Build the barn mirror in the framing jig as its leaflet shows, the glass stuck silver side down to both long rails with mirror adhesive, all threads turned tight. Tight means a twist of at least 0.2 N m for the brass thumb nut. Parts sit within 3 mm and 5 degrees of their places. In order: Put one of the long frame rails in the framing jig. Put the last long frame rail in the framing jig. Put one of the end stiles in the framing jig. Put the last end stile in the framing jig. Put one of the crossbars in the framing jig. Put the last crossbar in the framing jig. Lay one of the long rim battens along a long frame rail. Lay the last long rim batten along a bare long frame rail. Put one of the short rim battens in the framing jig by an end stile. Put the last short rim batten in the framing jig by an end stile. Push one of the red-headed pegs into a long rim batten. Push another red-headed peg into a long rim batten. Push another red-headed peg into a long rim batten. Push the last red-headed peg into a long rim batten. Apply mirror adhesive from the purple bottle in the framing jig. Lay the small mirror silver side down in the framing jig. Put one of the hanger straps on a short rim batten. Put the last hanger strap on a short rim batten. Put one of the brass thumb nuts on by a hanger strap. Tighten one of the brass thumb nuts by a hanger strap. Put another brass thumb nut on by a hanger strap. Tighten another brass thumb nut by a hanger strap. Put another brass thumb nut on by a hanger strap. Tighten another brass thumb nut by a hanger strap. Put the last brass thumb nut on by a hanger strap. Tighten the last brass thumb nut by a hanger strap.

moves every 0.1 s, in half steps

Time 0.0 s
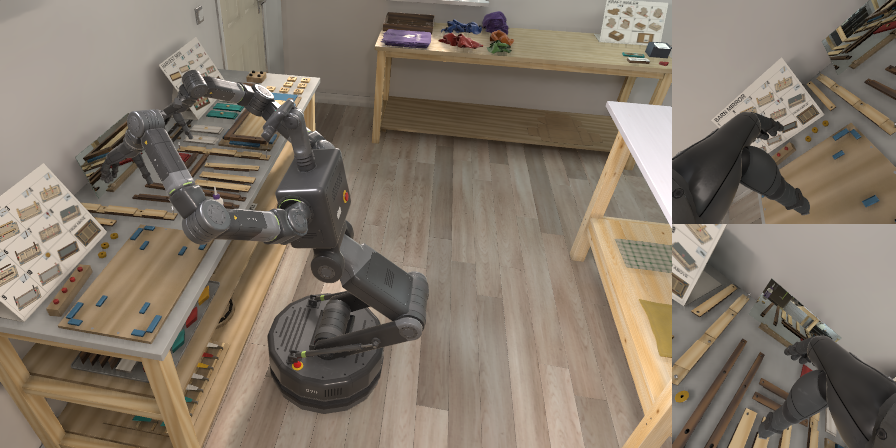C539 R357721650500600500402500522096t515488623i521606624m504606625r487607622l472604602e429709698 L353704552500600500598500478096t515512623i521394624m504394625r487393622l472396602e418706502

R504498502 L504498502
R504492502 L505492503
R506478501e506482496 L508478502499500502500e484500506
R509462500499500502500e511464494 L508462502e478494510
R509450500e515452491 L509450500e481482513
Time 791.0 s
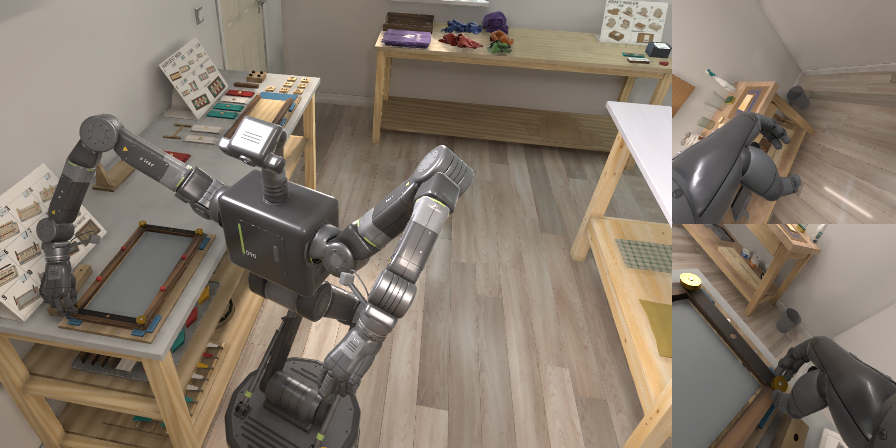C539 R317770486501600500506500400017t513530623i524561625m506562625r490540564l478539558e347663542 L504717388500600500575500566046t515484624i524423625m506423625r490460566l478461560e558646467

R498498499500554500500t504526490i497487495m499488494r500500497
R498498499501554503500t506524491r500500497l501501498
R496498498501554503500t509527490i497486495m500486494l501501498
R496498498500546500500t510530488i497484494m500484493r500500497l500500498
R498500499500526500500t511530487l500500498
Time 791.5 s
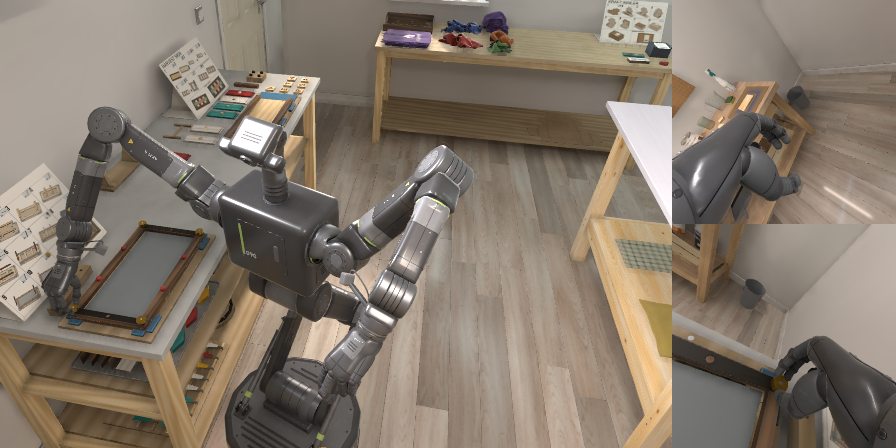C539 R317770486500600499465500406016t510531623i523561625m506562625r490540560l479540555e349662550 L504717388500600500575500566046t515484624i524423625m506423625r490460566l478461560e558646467

R498500499i498484493r500501497l500500498
Ri498483493l500501498
hold
Rt511530487r500501498l500501498
R498500499500502500500
R498500499500520500500
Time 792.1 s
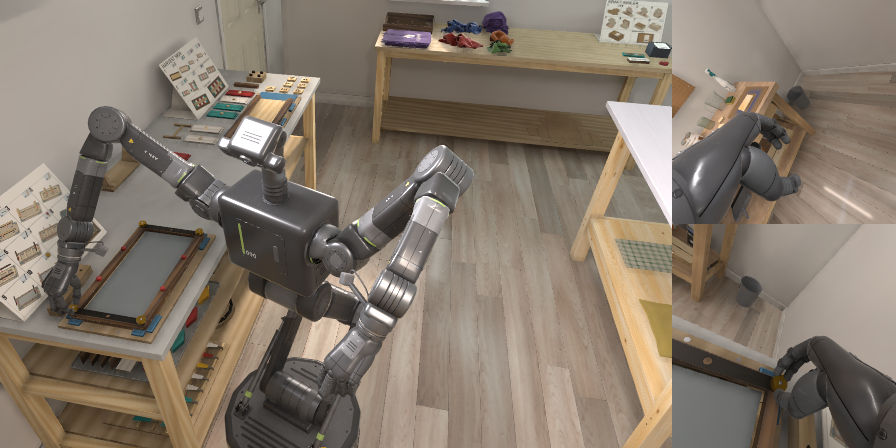C539 R317770486500600500460500408015t511531623i525560625m506562625r490541556l478541551e349662551 L504717388500600500575500566046t515484624i524423625m506423625r490460566l478461560e558646467

R500500500500540500500t512530487r500502499
R500498500500552500500
R498500499501554498500
R501500498500538500500
hold
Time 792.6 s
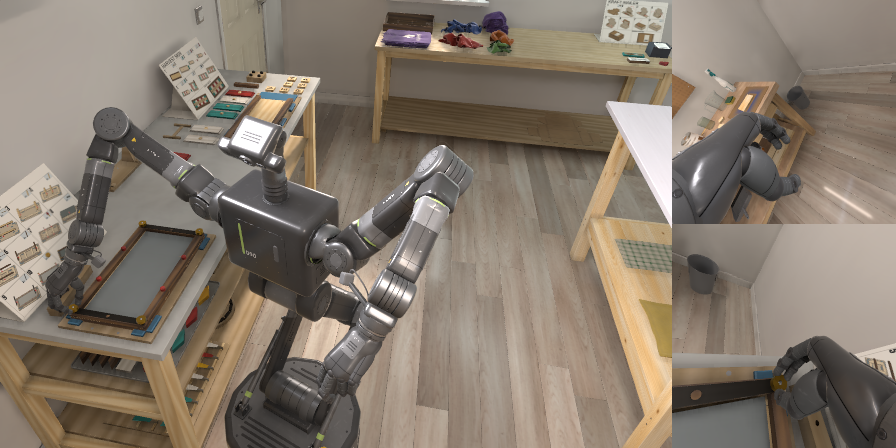C539 R317770486500600499429499430015t510531623i525560625m506563625r490543556l478542551e348668560 L504717388500600500575500566046t515484624i524423625m506423625r490460566l478461560e558646467

R501500498500504500500t514530487i495483493m499484492
hold
hold
R498500499500520500500t516530486
R498500499500542500500
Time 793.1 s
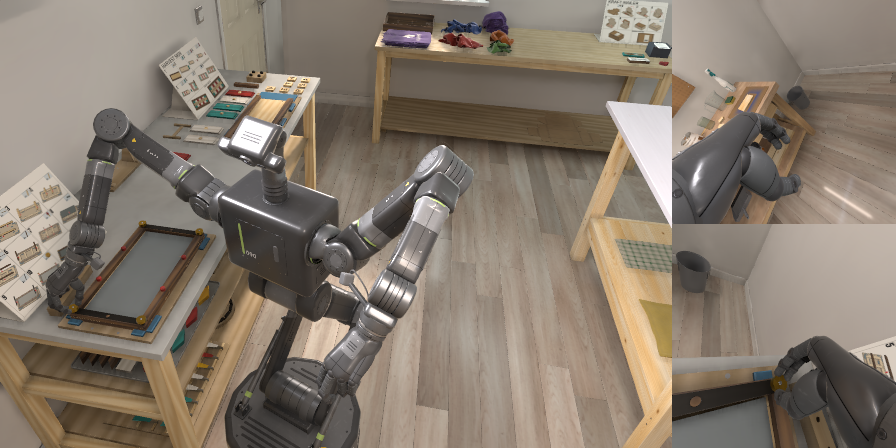C539 R317770486500600499423500437015t511531623i524561625m506562625r490543556l478542551e347670560 L504717388500600500575500566046t515484624i524423625m506423625r490460566l478461560e558646467

R500500500500554500500e485524495
R500500500500554500500
R500500500500538500500
Rt510528488i497482492m499482491
R500508504503504499500t498526489i498486495m499483493
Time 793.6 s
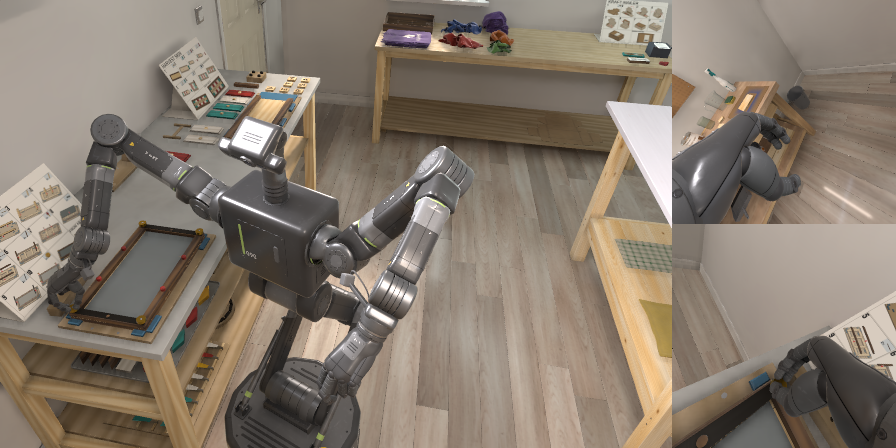C539 R317769485499600499407499463007t521536621i523556624m506561624r490543556l478542551e344674559 L505717387500600500575500566046t515484624i524423625m506423625r490460566l478461560e558646467

hold
R500508504
R498500499500500500500
hold
hold
hold
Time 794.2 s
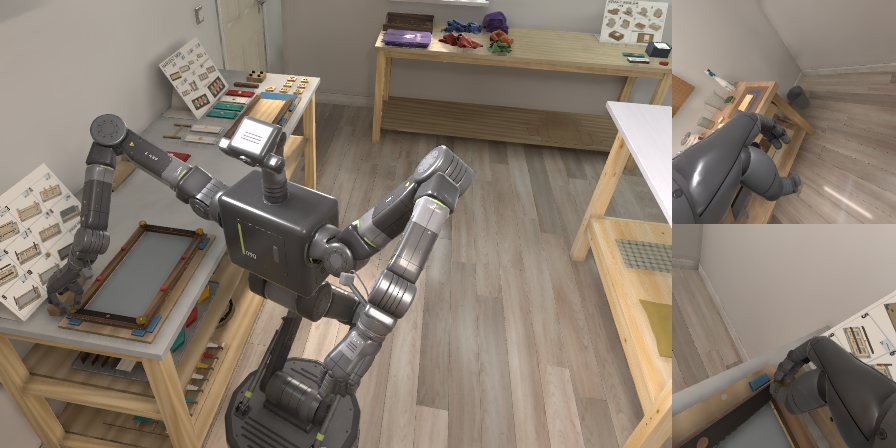C539 R316769485499600499407499464006t520536623i523554624m506560625r490543556l478542551e344674558 L504717388500600500575500566046t515484624i524423625m506423625r490460566l478461560e558646467

R500500500500500500500
hold
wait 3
R499504502503498499500t499524489i498490495m500486493r499500501l500500501
R500508504503494499500t497511496i500499499m500495497r500498503
R500510504503492499500t495495501i501511501m500505500r500499505l501498504
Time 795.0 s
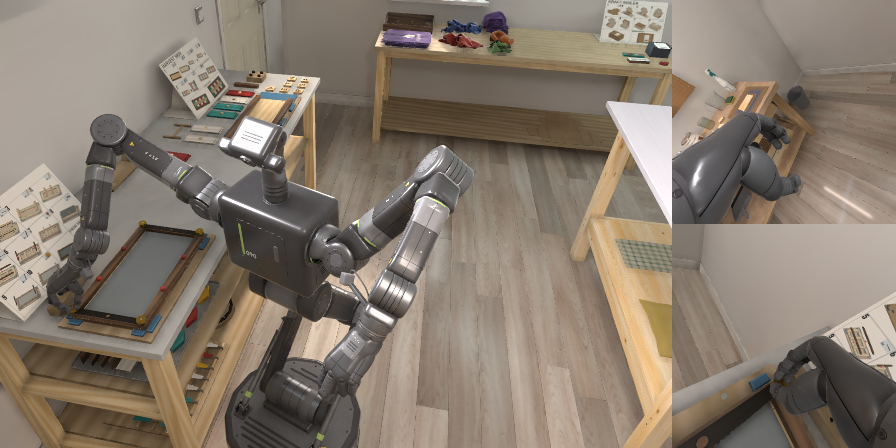C539 R317769485499600499407499462007t521536623i523555624m506561625r490542557l478542551e344674559 L504717388500600500575500566046t515484624i524423625m506423625r490460566l478461560e558646467

R500510504501492498500t494488502i501515502m500509501r500498505l501498507
R498508504501490498500t493485502i501516502m500510501r500499504
R498508504503482499500t493483502i500508500
R498508504502452501500t493484502i500502500m500502500r500500502l500500502e513484510
R499500497499422502500t499497500i500499500m500499500r500500502e522460499
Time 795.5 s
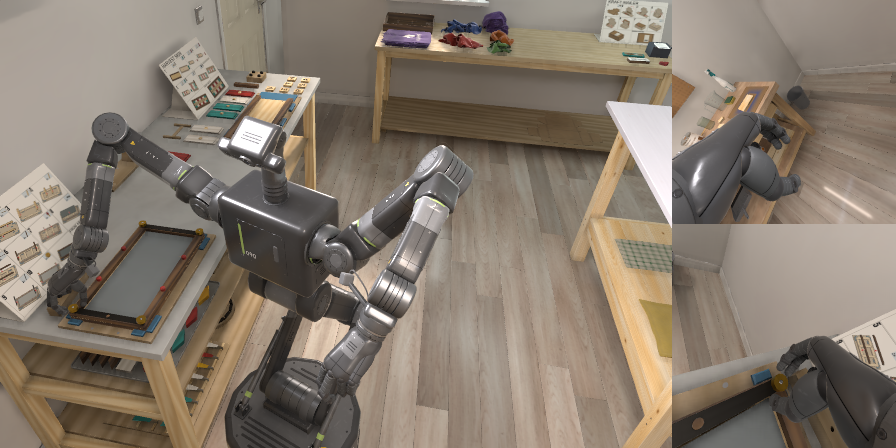C539 R317770486500600500416500445036t513520625i524571625m506571625r490541563l478539559e346672560 L504717388500600500575500566046t515484624i524423625m506423625r490460566l478461560e558646467

R499496497499408502500t501503500r500500502
R499496497500404500500r500500502
R499496497500402500500
R500498496499402502500t501501500
R499500497500404500500
